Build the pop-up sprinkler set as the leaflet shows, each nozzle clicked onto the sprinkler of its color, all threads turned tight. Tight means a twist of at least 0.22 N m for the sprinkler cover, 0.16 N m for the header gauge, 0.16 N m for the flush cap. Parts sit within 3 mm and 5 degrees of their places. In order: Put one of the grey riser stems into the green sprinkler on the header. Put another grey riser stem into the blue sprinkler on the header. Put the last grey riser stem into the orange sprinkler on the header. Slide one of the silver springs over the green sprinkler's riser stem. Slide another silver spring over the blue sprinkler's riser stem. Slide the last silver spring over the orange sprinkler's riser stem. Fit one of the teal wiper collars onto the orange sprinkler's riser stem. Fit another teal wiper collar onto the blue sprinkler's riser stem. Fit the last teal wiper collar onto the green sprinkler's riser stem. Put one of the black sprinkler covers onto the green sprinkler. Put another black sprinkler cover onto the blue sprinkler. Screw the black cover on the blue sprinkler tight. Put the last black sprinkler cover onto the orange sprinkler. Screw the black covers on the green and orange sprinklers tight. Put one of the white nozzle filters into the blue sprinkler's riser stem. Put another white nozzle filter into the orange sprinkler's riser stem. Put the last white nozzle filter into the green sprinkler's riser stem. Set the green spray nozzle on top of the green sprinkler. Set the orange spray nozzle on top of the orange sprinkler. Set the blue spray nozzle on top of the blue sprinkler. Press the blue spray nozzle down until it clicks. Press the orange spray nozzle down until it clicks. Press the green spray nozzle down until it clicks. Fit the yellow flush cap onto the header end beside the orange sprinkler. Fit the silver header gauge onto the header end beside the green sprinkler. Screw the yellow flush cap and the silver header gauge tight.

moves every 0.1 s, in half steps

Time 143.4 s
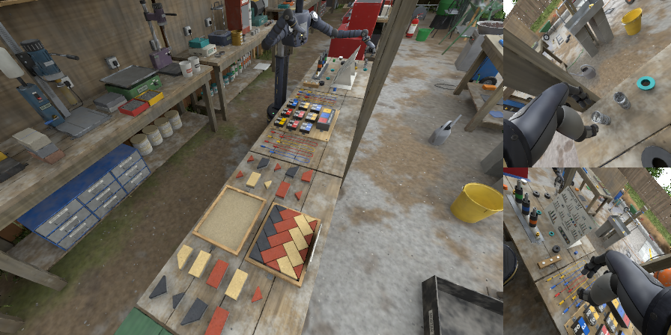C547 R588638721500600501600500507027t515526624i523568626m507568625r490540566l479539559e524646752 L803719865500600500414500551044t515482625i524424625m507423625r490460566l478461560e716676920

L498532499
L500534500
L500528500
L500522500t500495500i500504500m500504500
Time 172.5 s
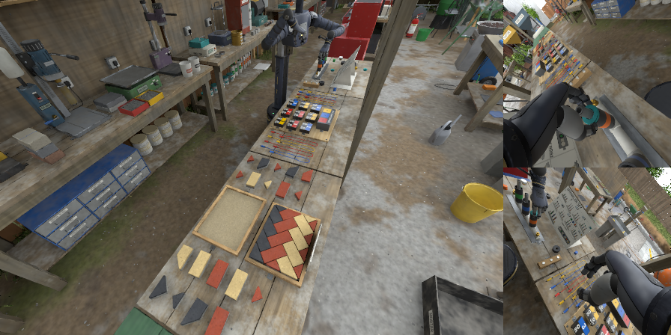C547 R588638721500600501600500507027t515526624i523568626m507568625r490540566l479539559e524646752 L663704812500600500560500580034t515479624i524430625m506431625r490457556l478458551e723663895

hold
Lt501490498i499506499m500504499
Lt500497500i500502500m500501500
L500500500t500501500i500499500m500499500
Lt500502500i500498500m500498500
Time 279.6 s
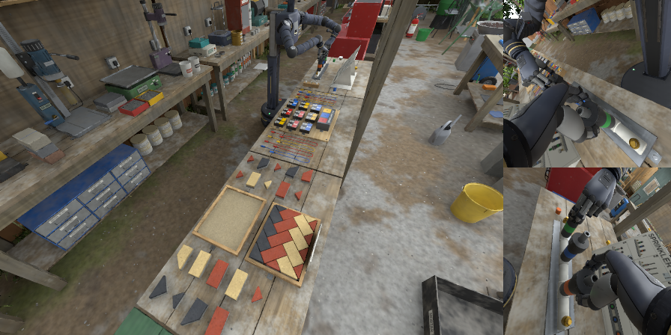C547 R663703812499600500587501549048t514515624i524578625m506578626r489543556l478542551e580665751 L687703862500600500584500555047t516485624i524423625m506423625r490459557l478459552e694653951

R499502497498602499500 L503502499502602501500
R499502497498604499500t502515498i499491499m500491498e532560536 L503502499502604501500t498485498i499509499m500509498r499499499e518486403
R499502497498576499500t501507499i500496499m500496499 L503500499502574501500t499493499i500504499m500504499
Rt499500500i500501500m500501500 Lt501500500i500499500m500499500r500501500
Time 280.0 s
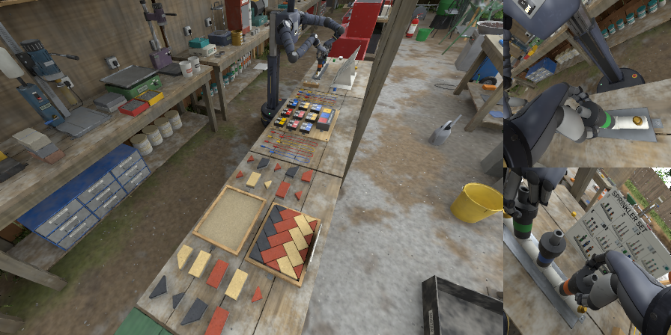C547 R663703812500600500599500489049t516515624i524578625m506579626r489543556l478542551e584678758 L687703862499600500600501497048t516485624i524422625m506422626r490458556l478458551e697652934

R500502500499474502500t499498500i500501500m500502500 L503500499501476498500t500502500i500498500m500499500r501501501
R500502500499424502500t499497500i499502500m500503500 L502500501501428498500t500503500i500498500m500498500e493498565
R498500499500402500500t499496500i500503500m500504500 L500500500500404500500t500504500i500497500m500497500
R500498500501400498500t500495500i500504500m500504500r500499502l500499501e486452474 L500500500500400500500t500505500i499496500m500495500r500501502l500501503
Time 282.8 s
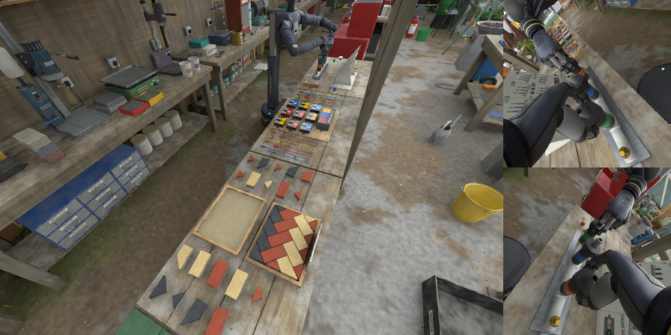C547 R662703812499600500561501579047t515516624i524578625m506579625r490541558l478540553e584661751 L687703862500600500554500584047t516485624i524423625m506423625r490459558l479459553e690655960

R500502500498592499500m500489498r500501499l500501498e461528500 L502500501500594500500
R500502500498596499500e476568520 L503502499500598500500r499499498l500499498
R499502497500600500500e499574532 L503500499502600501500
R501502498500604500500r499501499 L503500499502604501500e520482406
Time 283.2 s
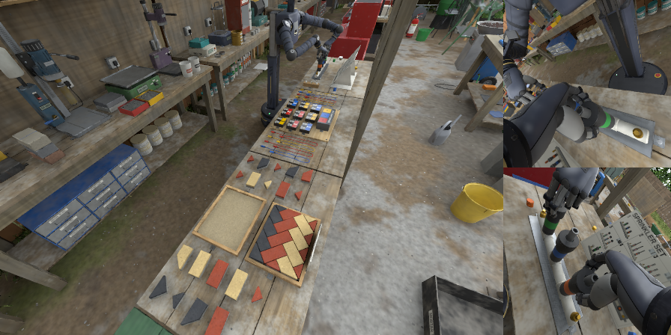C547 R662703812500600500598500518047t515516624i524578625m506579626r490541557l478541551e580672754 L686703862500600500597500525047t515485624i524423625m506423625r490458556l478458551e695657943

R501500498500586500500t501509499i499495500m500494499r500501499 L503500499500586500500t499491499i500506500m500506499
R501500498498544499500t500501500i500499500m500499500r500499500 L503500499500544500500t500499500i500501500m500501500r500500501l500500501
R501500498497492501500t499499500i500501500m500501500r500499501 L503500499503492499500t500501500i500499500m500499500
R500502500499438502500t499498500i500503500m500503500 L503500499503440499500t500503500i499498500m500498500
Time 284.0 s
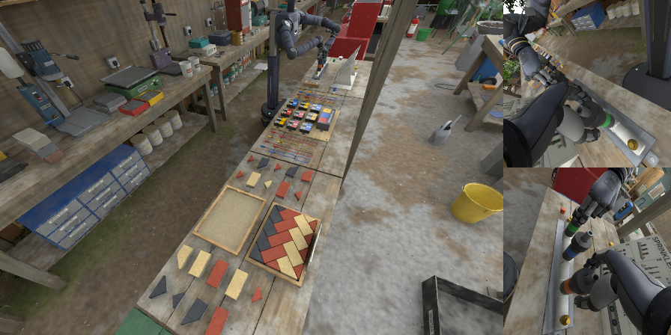C547 R662703812499600498573502568061t515509624i524585626m506585626r490541560l479540554e580668752 L687703862500600501568499574060t515491624i523416626m506416626r490458559l478459553e693655952

R500498500503402499500r500501504 L500500500498402499500l501501503
R500498500502408501500i500499500r500500504l500500502 L498500499499408502500r500503504l501502504e481482557
R501498498502412501500l500500502 L498498499499414502500e484496536
R501500498500412500500 L498498499500414500500r500501503l501501503e480532524
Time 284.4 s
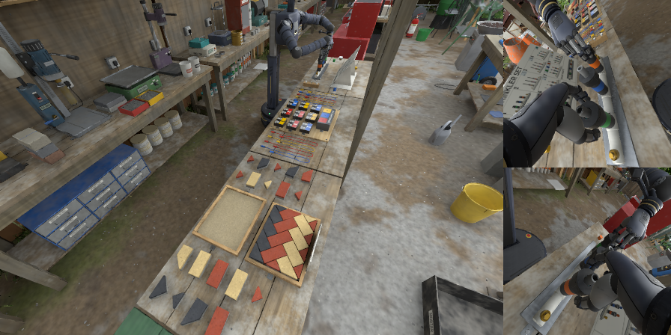C547 R662703812500600500512500599060t515509624i524584626m506584626r490541564l479539557e591667755 L687703862500600501505499600061t515491624i523416626m506416626r490461563l478462557e689653964

R502500501500412500500r500500502l500500502 L498500499500412500500e477566507
R502500501500410500500t500505500i500495500m500495500l500500502e575480527 L502500501500408500500t500495500i500504500m500505500r500498503l500499502e478580486
R500500500500404500500 L502502501500402500500r500499502
R500500500500408500500t500505500i500495500m500495500e573474533 L503500499501406498500t500495500i500505500m500506500
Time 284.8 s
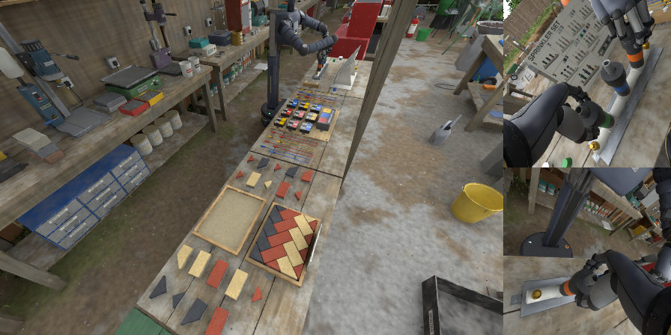C547 R662703812500600500444500583052t515513624i524580626m506580626r490541566l478539559e607665761 L687703862499600500439500579053t515487624i523419626m506420626r490460566l478461559e685668962

R500500500499444502500t500504500i500495500m500494500 L502498496501442498500t500496500i500505500m500506500
R501500498498480499500t499500500i500495500m500494500 L501500498501480498500t500501500i500505500m500506500
Rt500501500i500499500m500498499 Li500505500m500501499
Rt500508499i500497499m500496498r500500499l501500499 Lt500496500i500502500m500503499
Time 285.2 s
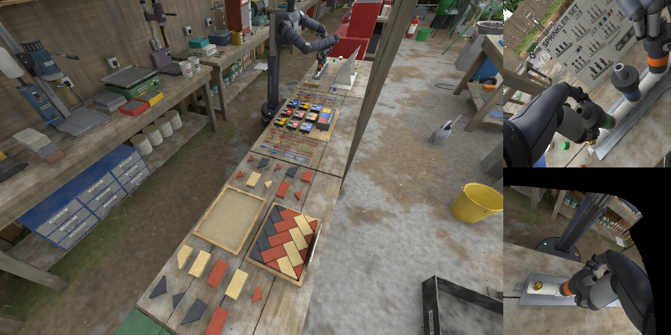C547 R662703812500600500431500572051t515513625i524578626m506578626r490541566l478539559e613662764 L687703862500600499427501568051t515489624i524423626m507422626r490460566l478461559e685671957

R501502498500512500500t501516498i499494499m500493498r500500497l501500497 L498502499502510501500t501488499i500504499m500506498r500499498l501500498
R501502498500552500500t501518498i499492499m500491498 L497502501502550501500t501482498i499508499m500509498r500500497
R498500499500588500500r500500497l501500497 L499502502502588501500t501482498i499509499m500509498r500500497l501500497
R498500499500598500500t501517498i499490499m500489498r500500497l501501498e422504458 L497500501500598500500t500482497i499510498m500511497r500500497e504440544
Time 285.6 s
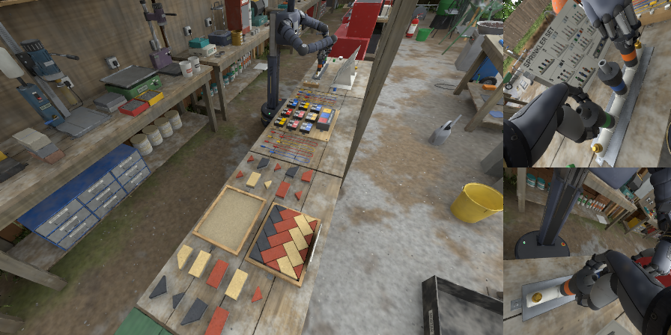C547 R662703812500600499470501595048t514515624i524578625m506578625r490541562l479539556e605664760 L687703862500600501463499593048t516486624i524423626m506423625r490460563l479461557e685667963

R500502500500596500500l500501498 L500500500499596502500r500500497l501500498e518424523
R500502500501592498500r500500497l500500498 L502502501499590502500r500500497l501500498e519442502
R499500497501588498500t502517497l500500498 L502500501499586502500i499509499r500500497l500500498
R499502497501588498500r500501497l500501498 L502500501500588500500
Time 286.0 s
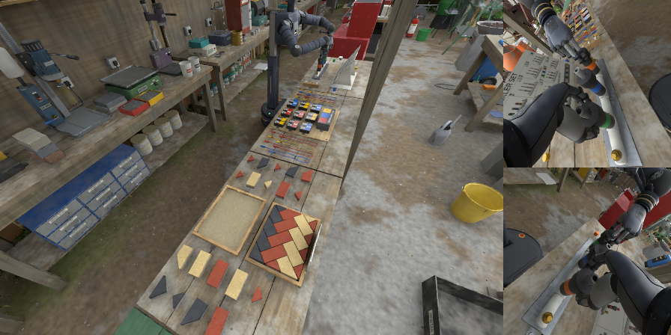C547 R663703812500600499537501593048t515516624i524578626m506578626r490541559l479540553e589663753 L687703862500600501530499596047t516486624i524423625m507423625r490460559l479461554e689656963

R501502498500592500500 L502500501500594500500r500499497l500500498
R498502499500596500500e452522498 L502500501500598500500
R498502499500600500500t502517497r499501498l500501499e465562519 L502500501500600500500
R498502499500602500500e487572529 L502500501500602500500t499483498r499499499l500499499
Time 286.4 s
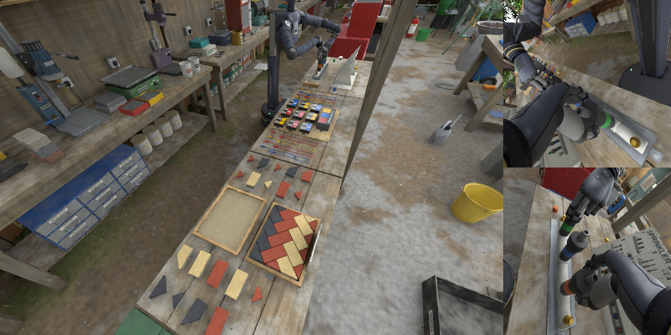C547 R662703812499600500589501545048t515516624i524578626m507578626r490542557l478541552e580669753 L686703862501600499586500551047t516485624i524423625m507423625r490459557l479461552e693657950

R500502500498606499500 L502500501502606501500e522486407
R500502500498600499500t502512498i499492499m500492498r500501499 L504500500502600501500t499488498i499508499m500509498r500499499
R501500498499562497500t500504500i500497500m500497500r501500500 L504500500502562501500t500496500i500503500m500503500r501500500
R500500500498514499500t499500500i500501500m500501500 L503500499501514498500t500501500i500499500m500499500l500501501
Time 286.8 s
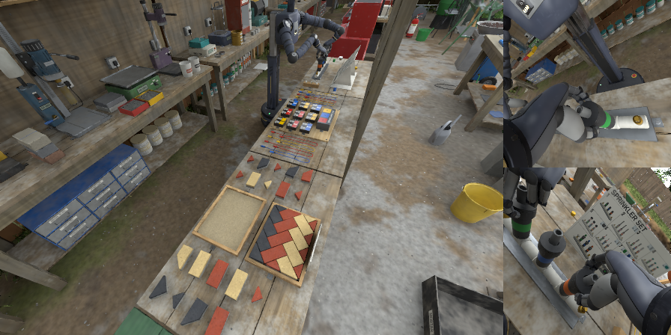C547 R663703812501600500599499490049t516514624i524578626m507578626r490542556l478542551e584679759 L686703862499600500600501497049t516486624i524422626m507422626r491459557l478460552e696656934

R498500499499458502500t499499500i500503500m500503500r500499501 L502500501501460498500t500502500i500498500m500498500
R498502499499416502500t499497500i500504500m500504500 L502500501502416501500t500503500i500497500m500497500e491500573
R500500500500400500500t500496500i500504500m500504500 L502500501500400500500t500504500i500496500m500497500
R499498502502396501500t500495500i500504500m500504500r500498503l500500503e500440471 L502500501500398500500i499495500m500496500r499501504l500500503
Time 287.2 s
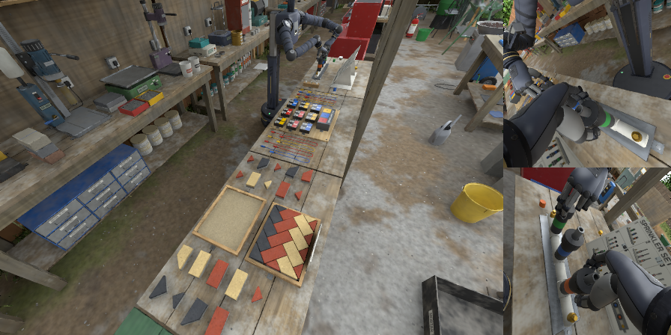C547 R662704812499600499587501549057t515511624i524583626m507583626r490541557l478542551e579672754 L687704862501600500584499554056t516489624i525418626m507418626r491459557l478461553e695656946

R502498501502398501500t500497500i500502500r500499506l501498505e521440477 L500500500500398500500t499502500i499497500l501500503
R503498499503402499500m500501500l500499503 L500500500500400500500r499499505
R503498499503406499500r500500503l501497504 L498500499498406499500r500500505l501500502
R500498500503410499500r500500502 L497500501497412501500
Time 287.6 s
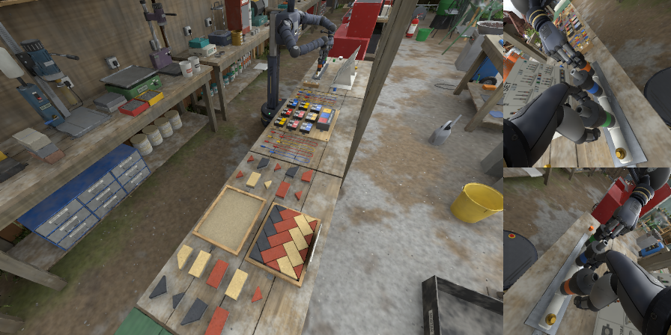C547 R663703812500600499533501595061t515509624i524585626m507585626r490540563l479539557e587665752 L687704862501600500526499597060t515491624i524416626m507416626r490459564l479461556e690654962

R500498500500414500500r500500502 L497500501499414502500r500501503l500500502e481518529
R500500500500412500500r500500502l500500502 L498500499500414500500l500500502e479554508
R500500500500410500500t500502500i500498500m500497500r500500502l500501502 L499500497500412500500t500497500i500502500m499503500r500500501l500500502e478580490
R502500501500406500500t500505500i500496500m500494500 L501500498500404500500t500495500i500504500m499505500e485578469
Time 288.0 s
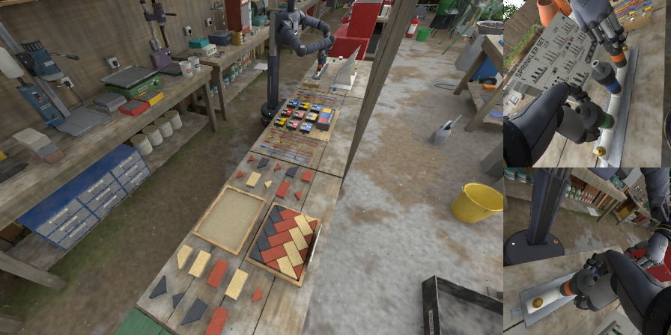C547 R662703812500600500466500594059t515510624i524584626m507583626r490540566l479539559e602665758 L687704862499600500461500592057t515489624i524417626m506417626r490460566l479461559e685664965

R502500501498402499500i500496500m500494499e579480538 L502500501500398500500m500505500
R501500498498430499500t500504500i500495500m500494499 L503498499501428498500t500496500i500504500m500506500
R501500498499472502500t500504500i500495500m500494500 L501498498501470498500t500501500i500505500m500506500
Ri500495500m500499500 Li500505500m500506500
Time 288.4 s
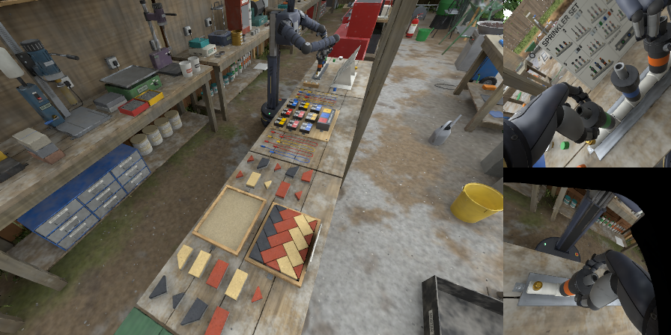C547 R663703812499600500431500572050t516514625i524578626m506578626r490540566l479539560e613662764 L687703862500600499426501567051t515488625i524422626m506423626r490460566l479461559e685672957

Rt499501500i499499500m500499500 Li500506500m500501500
R499500497498504499500t500508499i499497499m500496498r500500499l500500499 L498502499502504501500t500496500i500502500m500502499
R498500499498538499500t500514498i499493499m500492498r500500497l500500497e471498481 L497502501502538501500t501489499i500504499m500505498r500500498l500500499
R498502499501580498500t501517497i499491498m500490497 L497502501502580501500t501482498i499507499m500509498r500500497l501500497
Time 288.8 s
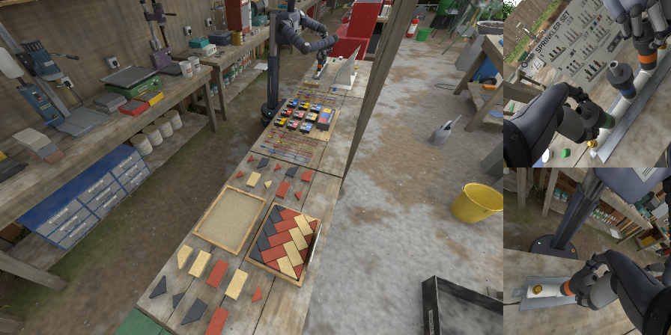C547 R663703812500600499447501585048t515515624i524578625m506578625r490540564l479539558e611662762 L687704862500600501441499581048t515487624i524423626m506424625r490460565l478461558e685670959

R498500499501596498500i499491499r500500497l501500497 L497502501500598500500t501482497i499508498m500510497e502444549
R499500497501596498500t502517497i499490499m499489498r500500497l501501497 L497500501500598500500t501482497i499510498m500511497r500500497l501499497e515426529
R501500498501594498500i499491499r500500497 L499500502499592502500r500500497e519434511
R501500498500590500500r500500497l500500498 L502500501499588502500l500500498
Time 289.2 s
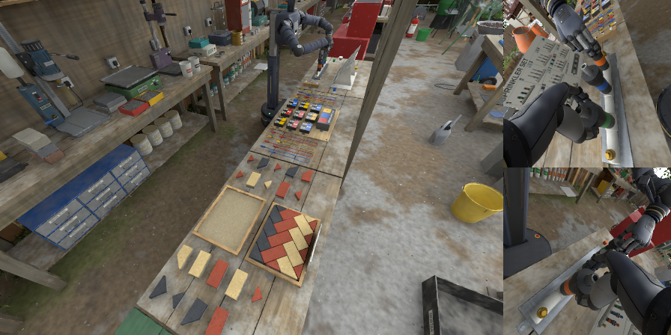C547 R663703812500600499516501599047t516516624i524578625m506578625r490540560l479540555e594663754 L687704862500600501509499600047t515485624i524423625m506424625r490460561l479460555e687657965

R499500497500588500500r500500497l500500498 L502500501500588500500r500500497l500500498
R499500497501592498500 L501500503500592500500
R498500499501596498500e447508491 L501500503499596502500t500483498i499511499r500499497l500499498
R498502499500598500500i499490499r499501498l500501498e462546511 L502500501499598502500
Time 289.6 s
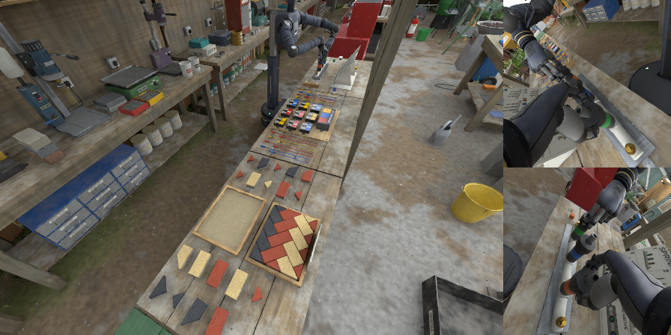C547 R662703812500600500576501565047t516516624i524578625m506579625r491540558l479540553e581664751 L687704862500600500571500570047t516485624i524423626m506424625r490459558l479460553e691658956

R500502500500602500500e481568527 L502500501500602500500
R499500497498606499500 L502500501501604498500r499499499l500499499e522492407
R499500497498606499500t500515498i499491499m500490498r500501500l500501500 L502502501503604499500t499485498i499510499m500510498e519484405
R501500498498576499500t500506499i500496499m500495499e533542528 L504500502502576501500t500493499i500504499m500505499r500500499
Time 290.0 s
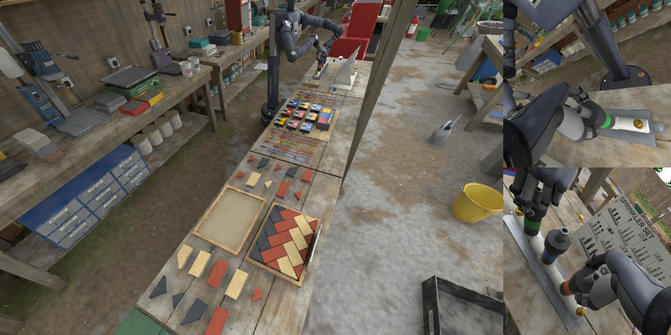C547 R663704812500600500600500496047t516516624i524578626m506578626r490541557l478541551e582676757 L686704862500600500600500503047t515485624i524423626m506423626r490458557l478458551e696656937

Rt499500500i499500500m500501500r500500501l500499500 Lt500501500i500499500m500499500r501501500l500501501
R500500500499474502500t499498500i500502500m500502500r500499500l500499500 L502500501501474498500t500502500i500498500m500499500
R498500499499426502500t499498500i500503500m500503500 L502500501501426498500t500503500i500498500m500498500r500500501e493500565
R498500499500402500500t499497500i500504500m500504500 L502500501500404500500t500504500i500497500m500497500
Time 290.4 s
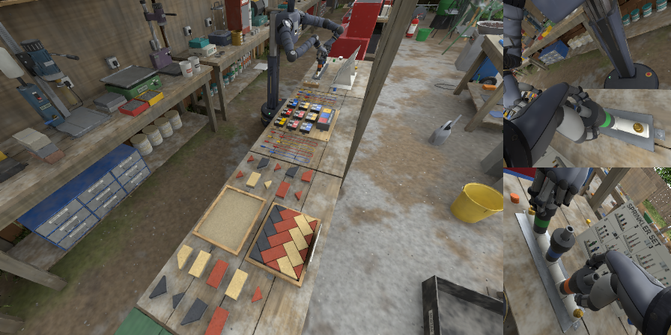C547 R662704812499600499597501524053t516513624i524581626m506581626r490540557l478540551e581675756 L687704862500600500595500531053t515488624i524419626m506420626r491459557l478459552e696656940

R500498500501398498500t499495500i500504500m500504500r500500502l501500502 L502500501500400500500t500505500i500495500m500494500r500500503l501500502
R502498501503400499500t500496500i500503500m500503500r500501505l501499505 L502500501500400500500t500503500m500495499r500500504l501501504
R502498501502402501500t500498500i500501500m500501500r500500505 L499500502500402500500t500501500e478486578
R502498501502406501500 L499500502499404502500m500499500l500500503
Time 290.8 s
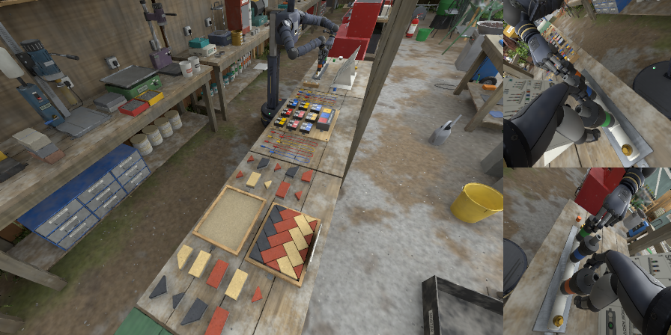C547 R662704812499600499554501584060t515509624i524585626m506584626r490540562l479539556e583668753 L687704862500600501548499588061t515491624i524415626m506415625r491459561l479460556e691655957

R500500500503410499500r500500502l500500502 L500500500497410501500r500500502l500500503
R500500500501412498500r500500502 L498498499498414499500m500501500l500500502e481508537
R500500500500410500500r500500502l500500502 L496500498500412500500i500501500r500500502l500500502e478544519
R500498500500408500500r500500502e577482524 L499500497500408500500r499500502l500500501e475578497
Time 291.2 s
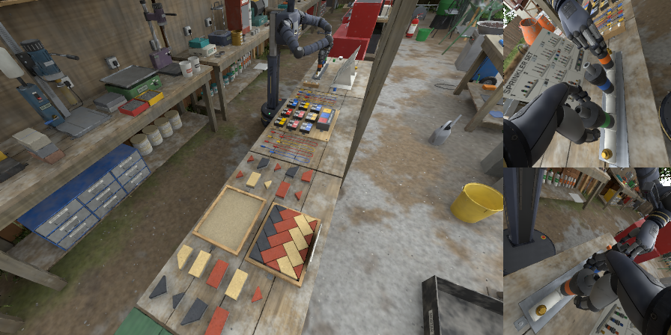C547 R662704812500600500489500599060t515509624i524584626m506584626r490540564l478539558e596668757 L686704862500600501483499599061t515491624i524416626m506416625r491459564l478460559e687658966

R502500501500404500500t500506500i500495500m500495500r500500502l500500502 L503500499500404500500t500495500i500504500m500505500r499500503e480582476
R503500499500400500500e584470533 L502500501500398500500l501501501
R501500498499420502500i500495500m500495500e564466524 L500498500500416500500t500495500i500505500m500505500
R501500498500462500500t499499500i500495500m500495500 L501498498501458498500t500496500i500505500m500505500
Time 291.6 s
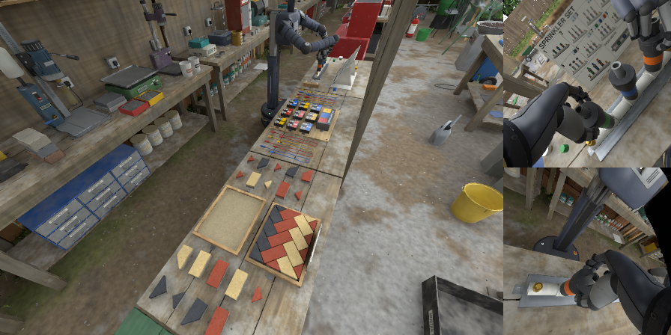C547 R663703812500600500432500574051t516513624i524580626m506580626r490540566l478539560e612662763 L687704862499600499427500569052t515488624i524420626m506421625r490459566l479461560e685672958

R500500500500490500500i500495500m500499500 Lt500501500i500506500m500505500
R498500499t500503500i500498500m500498499 Li500506500m500505500
Rt500511499i499496499m500495498r500500498l501500498 Lt500497500i499502500m500501500
Rt501518498i499493499m500492498r500500497 Lt501488499i499504499m500504499r500500498l500500498
